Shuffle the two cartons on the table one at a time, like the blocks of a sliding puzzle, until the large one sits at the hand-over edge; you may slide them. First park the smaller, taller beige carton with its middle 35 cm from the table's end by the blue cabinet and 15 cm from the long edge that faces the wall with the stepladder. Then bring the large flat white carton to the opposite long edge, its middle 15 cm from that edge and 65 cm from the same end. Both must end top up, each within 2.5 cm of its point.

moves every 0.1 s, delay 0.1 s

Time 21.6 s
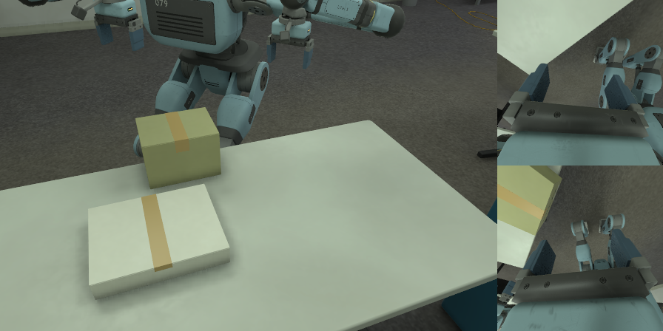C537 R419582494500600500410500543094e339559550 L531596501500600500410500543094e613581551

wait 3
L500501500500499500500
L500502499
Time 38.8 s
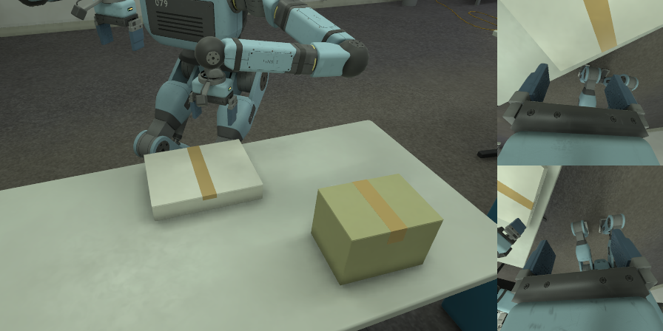C537 R419582494500600500410500543094e339559550 L480624470500600500406500535094e574592500

hold
hold
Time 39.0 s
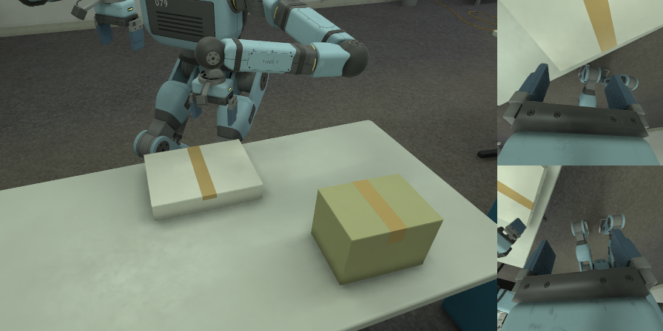C537 R419582494500600500410500543094e339559550 L480624470500600500407500535094e574592500

hold
hold
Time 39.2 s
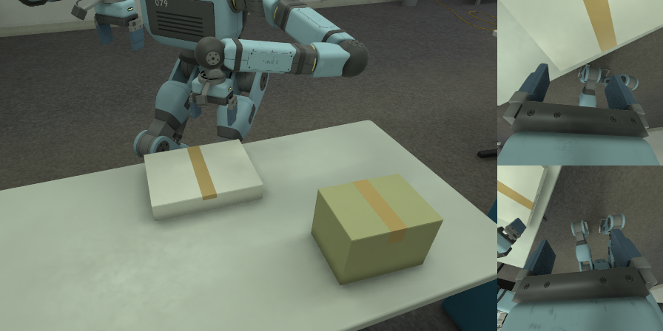C537 R419582494500600500410500543094e339559550 L480624470500600500407500536094e574592500

hold
hold
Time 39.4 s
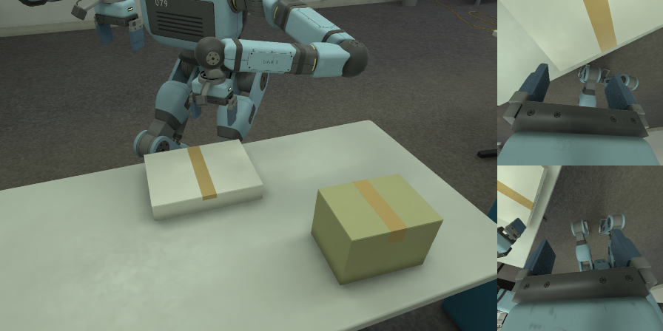C537 R419582494500600500410500543094e339559550 L480624470500600500407500536094e574592500

done
